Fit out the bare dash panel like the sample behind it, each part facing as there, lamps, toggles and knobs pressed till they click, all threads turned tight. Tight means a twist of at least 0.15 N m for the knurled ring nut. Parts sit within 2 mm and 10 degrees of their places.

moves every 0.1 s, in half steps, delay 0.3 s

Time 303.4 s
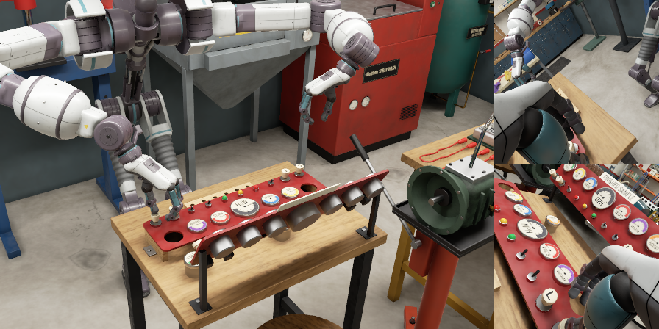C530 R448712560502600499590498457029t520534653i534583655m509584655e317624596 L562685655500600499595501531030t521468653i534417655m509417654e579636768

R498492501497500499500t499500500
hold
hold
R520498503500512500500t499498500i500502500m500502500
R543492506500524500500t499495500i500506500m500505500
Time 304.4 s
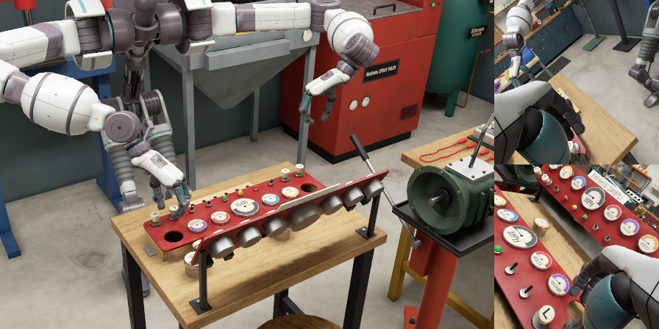C530 R458709560503600498580497440044t521526654i534590655m509590655e328622592 L562685654500600499595501531030t521468653i534417655m509417654e578635768

R611504514498560501500e661500483
R611502514498560501500e667504493
R611506514498560501500e672510504
R610508512498560501500e675516516
R612512511499560503500e671520529
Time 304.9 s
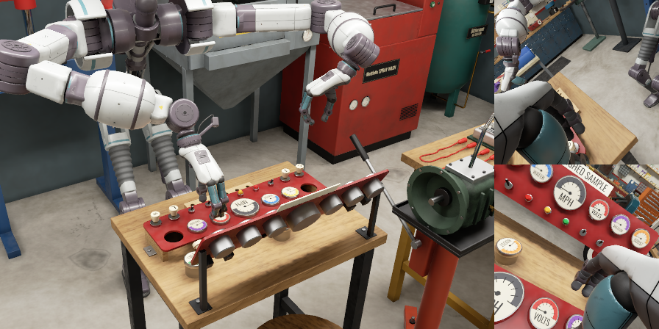C530 R485709563501600498539498408065t521515654i534601655m509601655e367622586 L562685654500600499595501531030t521468653i534417655m509417654e579636768

R611516509499558503500e669530540
R609518508499556503500e667538552
R599522506498552501500e648544557
R587528502498544501500e628542561
R563530496498530501500
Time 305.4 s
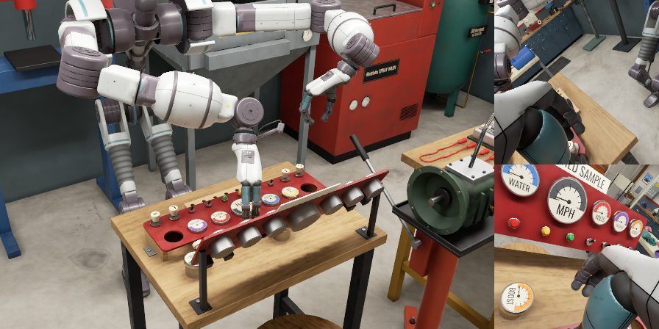C530 R511711566500600498492498400066t521515654i534601655m509601655e401627591 L562685654500600499595501531030t521468653i534417655m509417654e579636768

R540526493500518500500
R517518493
hold
R497500499497500499500
R500498500
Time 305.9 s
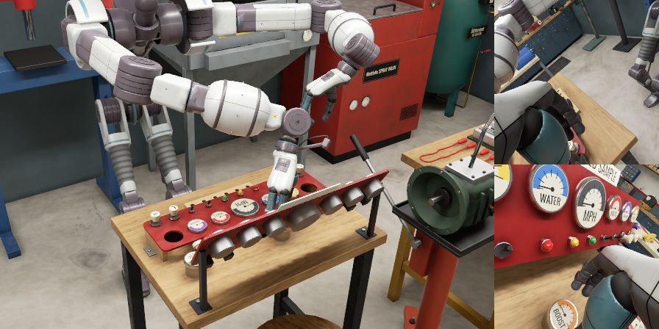C530 R531718565499600499459499409066t521515654i534601655m509601655e431638604 L563685654500600499595501531030t521468653i534417655m509417654e579636768

hold
hold
hold
hold
R499510503
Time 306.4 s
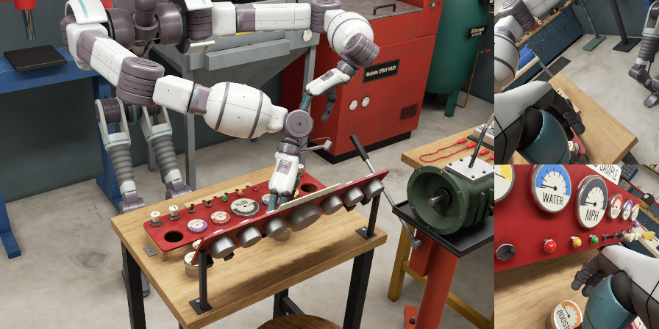C530 R531718565499600498459498409066t521515654i534601655m509601655e431638604 L562685654500600499595501531030t521468653i534417655m509417654e579636768

R500522504
R500530506
R501530504
R501524502
R500518500
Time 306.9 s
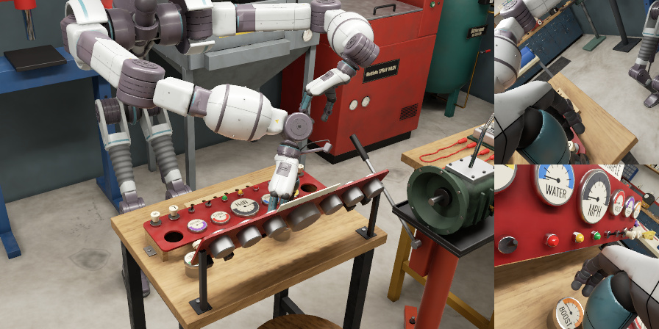C530 R531722566499600498459498409066t521515654i534601655m509601655e431640604 L562685654500600499595501531030t521468653i534417655m509417654e579636768

R500508500
hold
hold
Rt500505500i500498500m500498500
Rt500509500i500495500m500494500
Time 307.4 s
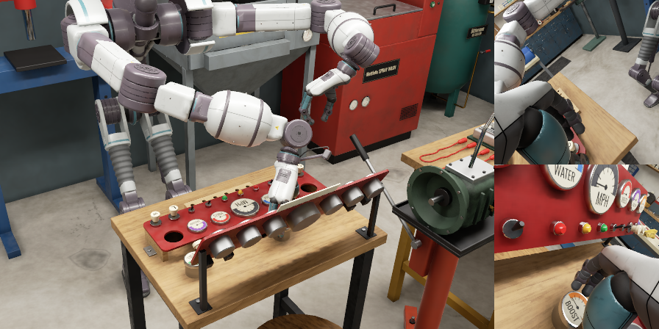C530 R531726566499600498459498409066t521515654i534601655m509601655e432643604 L562685654500600499595501531030t521468653i534417655m509417654e579636768

Rt500511500i500492500m500491500
Rt500512500i500490500m500490500
Rt500498499i500489499m500500499
Rt500505499i499497499m500497499
Rt501513497i499496498m500495498
Rt502521496i499495498m500492498
